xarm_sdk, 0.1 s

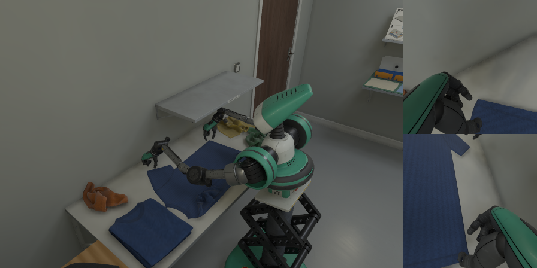R 661 -233 44, -1 -1 -100, 50 87 -1, 22, tips 15 21 124, 15 72 125, 6 44 74, -10 40 66, -21 39 60. L 737 260 60, -1 0 -100, -97 -26 1, 22, tips 15 -21 124, 15 -72 125, 6 -43 74, -10 -40 66, -21 -39 59. Base. Camera -426 1132 1170, 55 -65 -53, -77 -64 -2
right.set_servo_cartesian([661.2, -232.7, 44.5, -179.2, -0.4, 150.0])
right.set_gripper_position(193)
right.move_thumb(15.1, 21.0, 124.1)
right.move_index(15.4, 71.9, 125.4)
right.move_middle(6.3, 43.8, 74.4)
right.move_ring(-9.8, 39.9, 66.2)
right.move_little(-20.9, 38.6, 59.6)
left.set_servo_cartesian([737.4, 259.5, 59.7, 179.6, -0.1, -75.2])
left.set_gripper_position(191)
left.move_thumb(15.2, -21.3, 124.1)
left.move_index(14.9, -72.3, 125.3)
left.move_middle(6.3, -43.4, 74.2)
left.move_ring(-9.9, -40.2, 65.8)
left.move_little(-21.1, -39.4, 59.3)
base.move(0.0, 0.0, 0.0)

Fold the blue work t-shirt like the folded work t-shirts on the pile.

right.set_servo_cartesian([661.5, -232.7, 40.5, -179.2, -0.4, 150.7])
right.set_gripper_position(192)
right.move_thumb(14.7, 20.5, 124.1)
right.move_index(15.4, 72.1, 125.4)
right.move_middle(6.3, 43.8, 74.7)
right.move_ring(-9.9, 40.1, 66.8)
right.move_little(-20.7, 38.6, 59.6)
left.set_servo_cartesian([737.3, 259.2, 54.7, 179.6, -0.1, -75.2])
left.set_gripper_position(188)
left.move_thumb(15.4, -21.4, 124.2)
left.move_index(14.9, -72.4, 125.0)
left.move_middle(6.2, -43.5, 73.6)
left.move_ring(-9.9, -40.2, 66.3)
left.move_little(-21.6, -39.5, 59.1)
